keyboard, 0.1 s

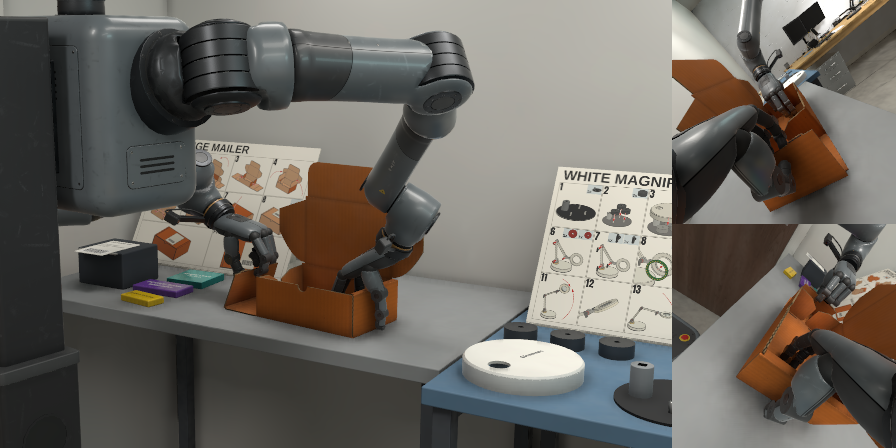R 46 474 1611, 3 100 0, -79 3 61, 65, tips 17 7 124, 28 90 124, 6 85 124, -13 40 67. L -145 442 1759, 28 94 -17, -81 33 48, 6, tips 17 -27 107, 25 -56 109, 6 -44 75, -13 -40 66. Base. Camera 494, 0 19 98, 100 -1 0

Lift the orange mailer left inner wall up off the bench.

R> z2 L> a2 f1 w1 i1 j2 x2 index 1 2 -1
